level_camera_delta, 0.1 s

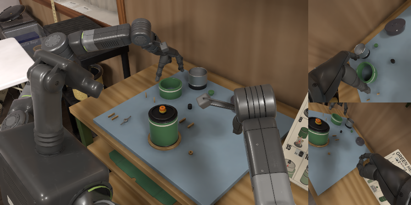R 189 561 587, -1 100 0, 34 1 94, 0, tips 33 78 95, 29 110 122, 5 40 64, -10 38 59, -22 37 54. L 22 620 1041, 0 100 -1, -80 -1 -60, 96, tips 15 12 123, 24 -104 125, 7 -106 125, -10 -40 66, -21 -39 59. Base. Camera 745, -4 59 81, 100 6 0

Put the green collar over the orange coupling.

R500500500t500500500i500500500m500500500r500499500l500500500 L502516518501493500500t500500500i500499500m500501500r500500500l500500500 B500500500
